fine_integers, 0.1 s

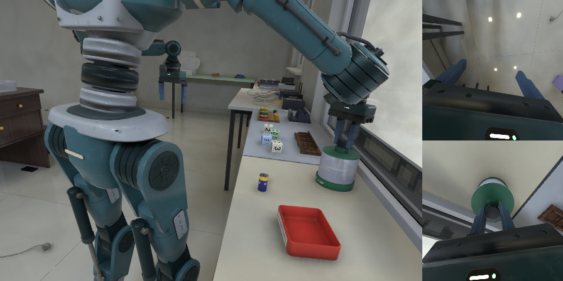R 430 -472 139, 0 0 -100, 49 87 0, 29. L 464 218 168, 0 0 -100, 0 100 0, 110. Base. Camera -394 -492 369, 82 48 -33, 52 -85 6
42969,-47165,13892,-7904,-30404,-34,2893,46360,21839,16838,7,-31405,9,11000,0,0,0

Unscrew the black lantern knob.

42917,-47230,13895,-317,-31414,-28,0,46346,21829,16828,7,-31404,7,11000,-8,-7,-2
